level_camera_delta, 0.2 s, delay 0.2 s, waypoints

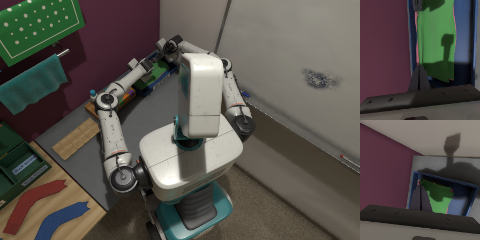R -66 1007 1062, -43 82 38, 65 57 -49, 2. L -190 1007 910, -35 81 47, 71 56 -43, 2. Base. Camera 1799, 7 85 53, 100 -8 0

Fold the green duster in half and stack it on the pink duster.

R500500500500500500514 L501500499500500500514 B500500500
